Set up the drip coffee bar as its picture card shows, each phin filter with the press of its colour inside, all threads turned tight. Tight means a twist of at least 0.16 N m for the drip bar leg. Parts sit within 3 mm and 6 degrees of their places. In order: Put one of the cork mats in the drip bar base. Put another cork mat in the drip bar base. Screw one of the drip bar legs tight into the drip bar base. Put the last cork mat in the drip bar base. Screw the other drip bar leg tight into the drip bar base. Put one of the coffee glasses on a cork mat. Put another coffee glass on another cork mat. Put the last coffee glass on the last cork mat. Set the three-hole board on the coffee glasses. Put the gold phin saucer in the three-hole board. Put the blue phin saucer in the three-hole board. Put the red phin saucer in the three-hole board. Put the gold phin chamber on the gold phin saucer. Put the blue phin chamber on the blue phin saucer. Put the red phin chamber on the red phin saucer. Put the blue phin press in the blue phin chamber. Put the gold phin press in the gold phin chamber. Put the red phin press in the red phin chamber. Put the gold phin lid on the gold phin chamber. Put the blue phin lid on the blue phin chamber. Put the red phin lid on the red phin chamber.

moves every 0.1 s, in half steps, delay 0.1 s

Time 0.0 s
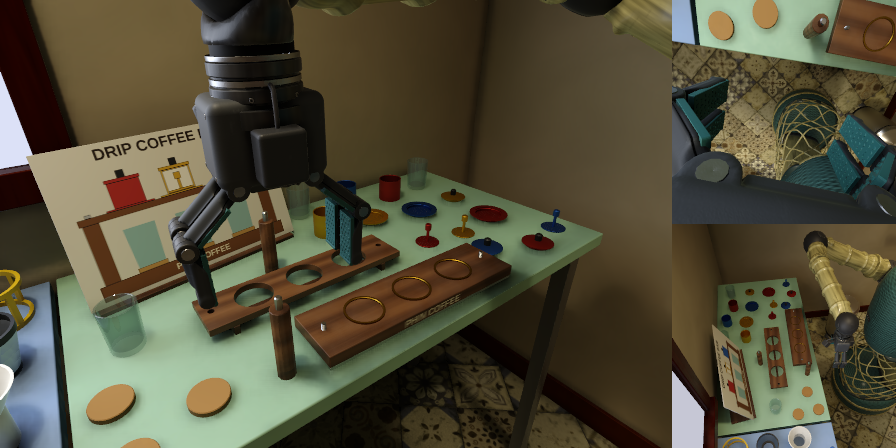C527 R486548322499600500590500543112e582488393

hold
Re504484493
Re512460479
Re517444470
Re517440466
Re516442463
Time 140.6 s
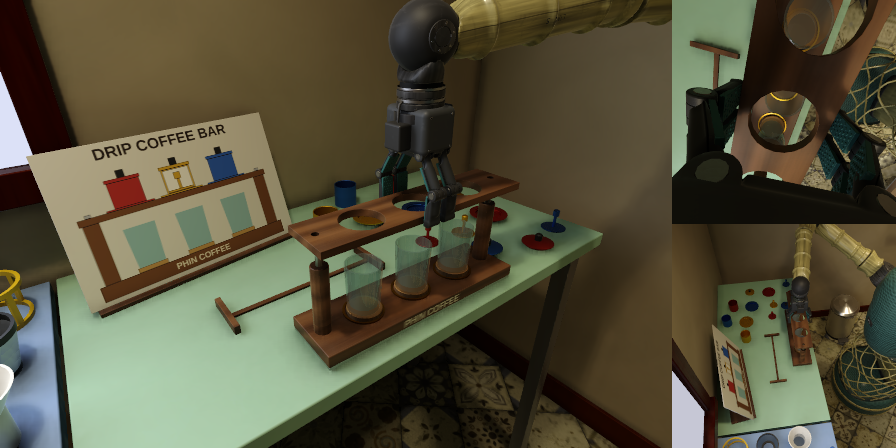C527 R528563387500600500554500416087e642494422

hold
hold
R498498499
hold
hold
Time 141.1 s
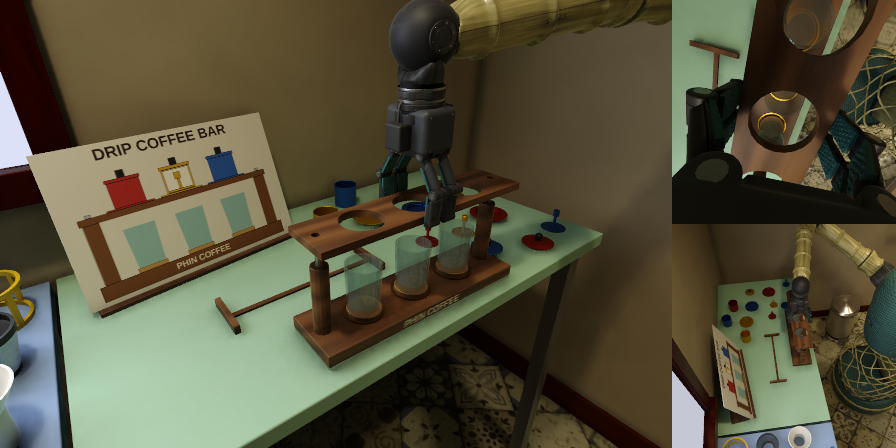C527 R527563387500600500554500416087e641494422

hold
R502508501
R502518501
R502522501e496514507
R500520500e495514506
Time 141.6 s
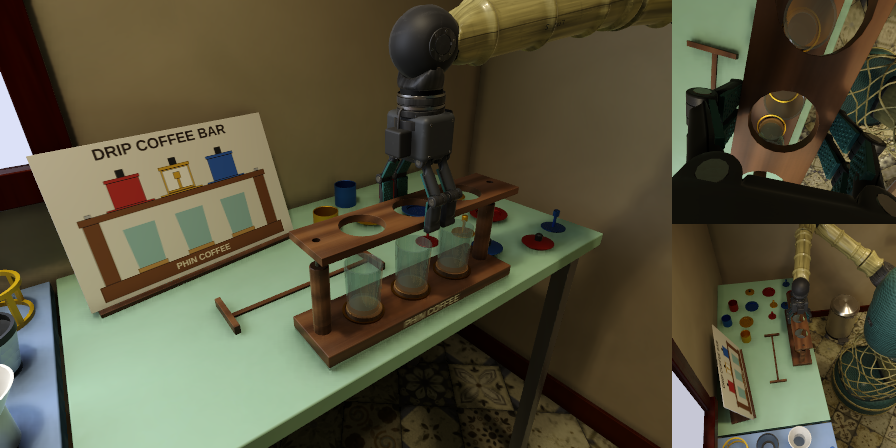C527 R528566387500600500554500416087e641495423

R501518498e496510504
R500514500503500499500
R498508499
hold
hold
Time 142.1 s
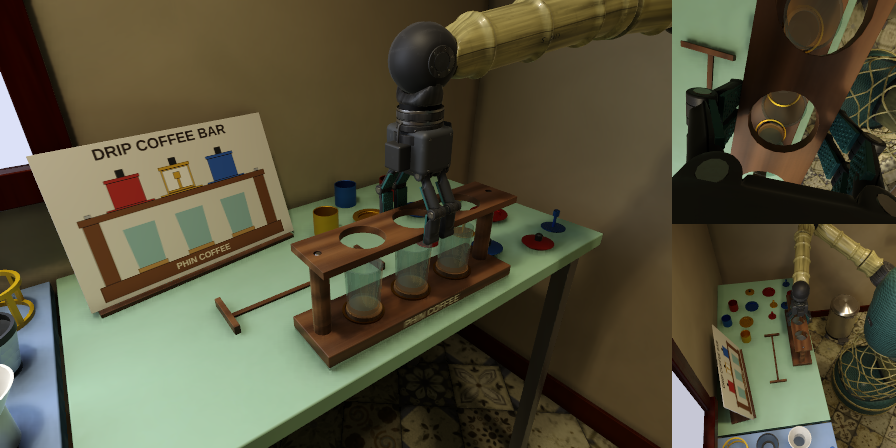C527 R528570387501600501554501416087e640497424

hold
R498506499
R500514500498500499511
R500512500
hold
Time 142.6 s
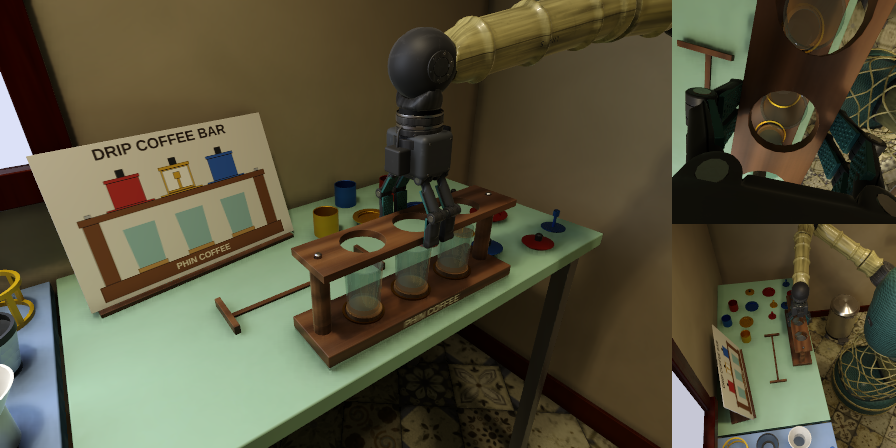C527 R528572387501600500554500416093e640497424

hold
hold
hold
hold
hold
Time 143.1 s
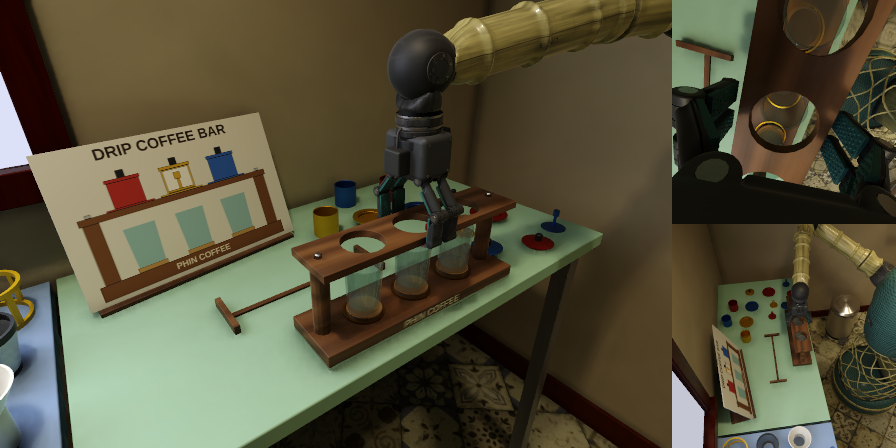C527 R528572387501600500554500416098e640498424

R500478500
R498456504500498500500
R496446527499488502500
R491450554500478500500
R488462579500468500500
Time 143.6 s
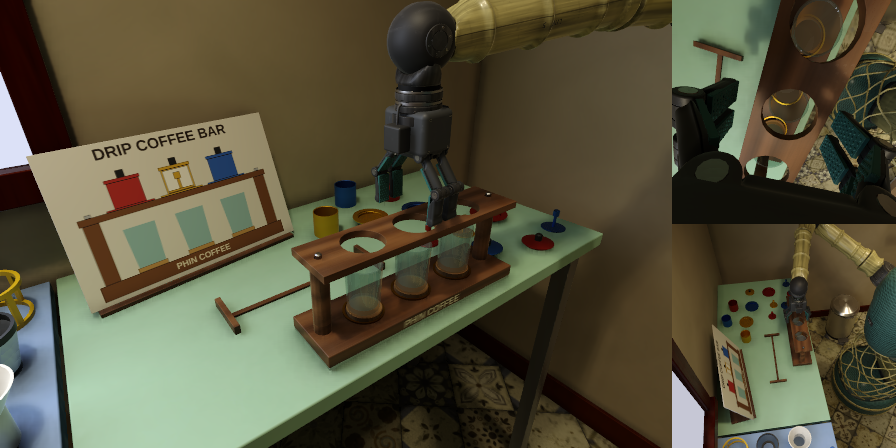C527 R527563391500600500559500419098e642496423

R485474593500458500503
R485484602500452500500e502536514
R485492602500448500504e497536514
R485506602500444500500
R484518599502442501500
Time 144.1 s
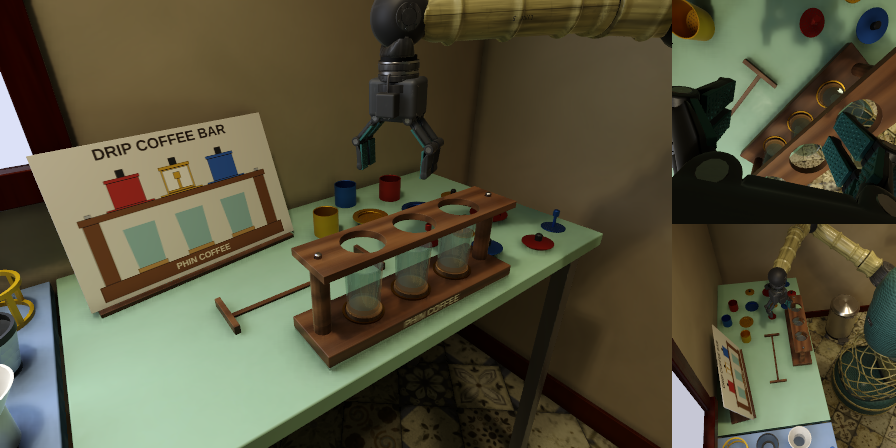C527 R524558417500600499587499451103e643502426

R484532595502442501500
R486544591502442501503
R486552587502440501500
R486560582502440501500
R486566578502444501500
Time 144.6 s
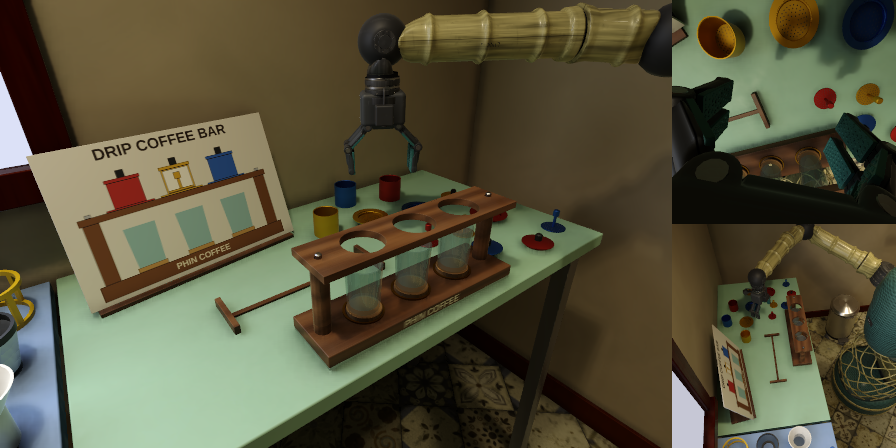C527 R520568442500600499600500505106e640512430

R486570578502448501500
R489572577502450501500
R489574573502456501500
R489570559502466501500
R492564543502474501500
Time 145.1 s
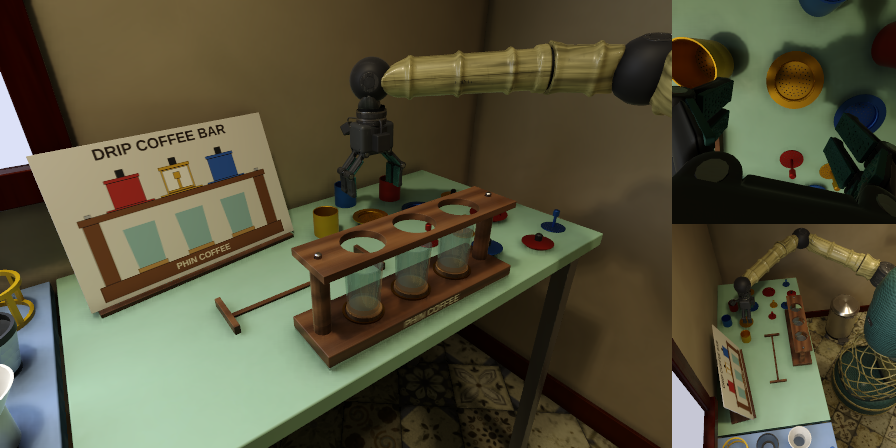C527 R517587463500600499588500548106e634524432

R496550522502486501500e496534504
R497534505
R498516499502500501500
hold
R501500498
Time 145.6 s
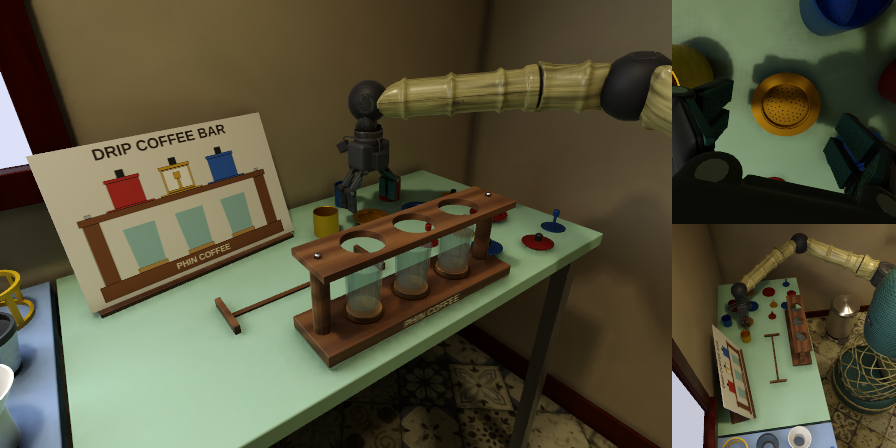C527 R517597467500600499583500556106e631531433

hold
R500504500500500500494
R502520501
R503538504
R503540504
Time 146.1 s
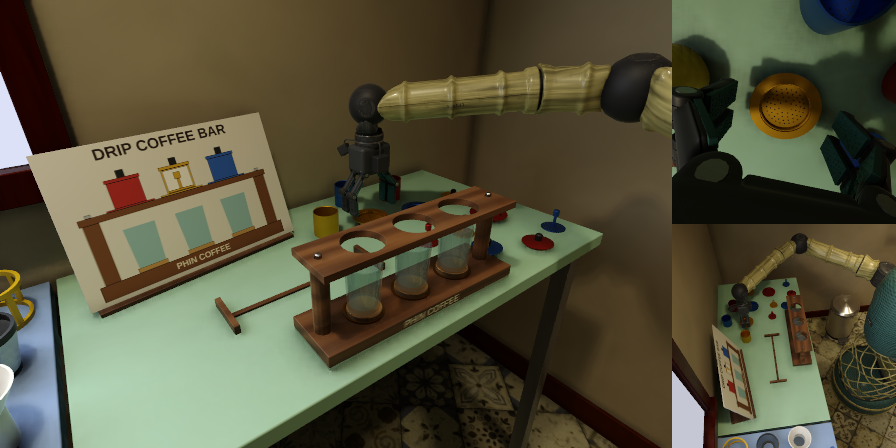C527 R517600467500600500583500556100e631532434

R500528500
R499512497
hold
hold
R500500500500500500480
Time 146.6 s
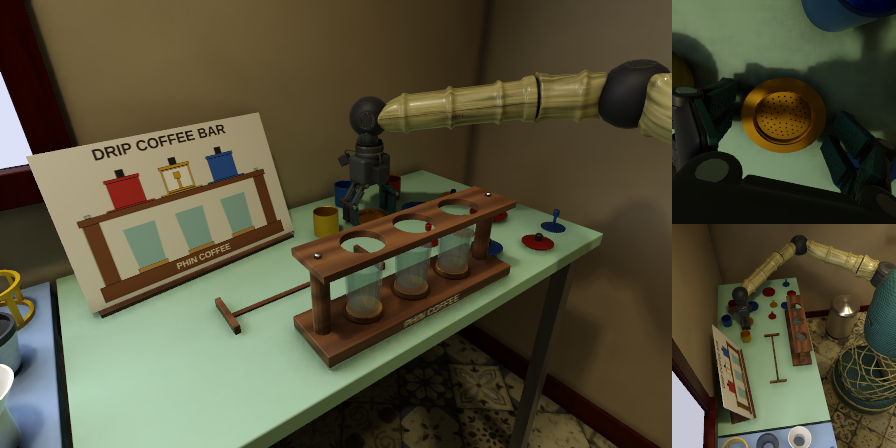C527 R517605468500600500583500556100e631535434

hold
hold
hold
hold
hold
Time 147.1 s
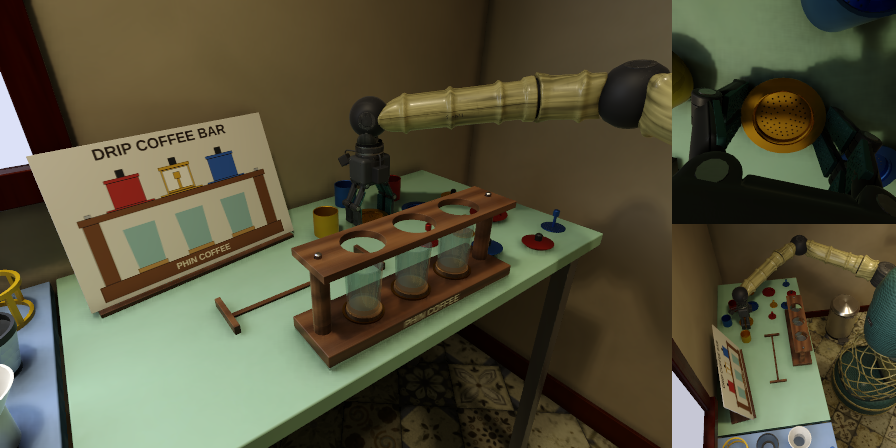C527 R517605468500600500583500556083e631535434

hold
hold
R499476497
R500450491500498500500
R503424472502496501500
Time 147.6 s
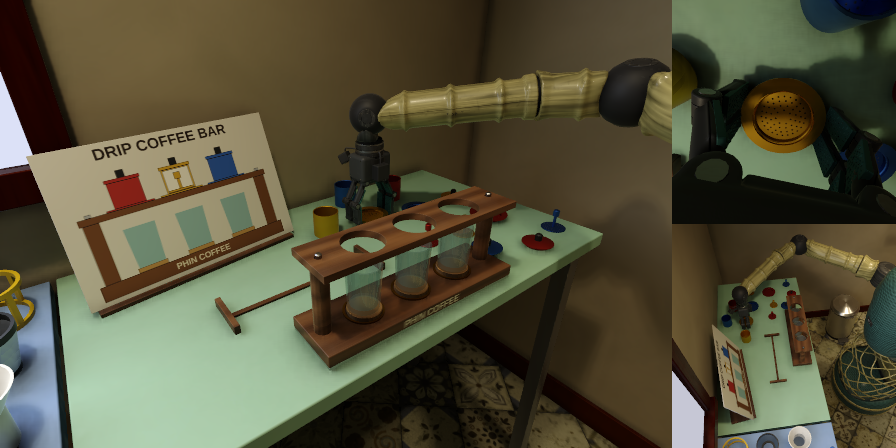C527 R517602468500600500583500556083e631534434

R508414453500494500500
R510410440500492500500
R509412433498492499500
R508414430498492499500
R509416428498490499500e512466493
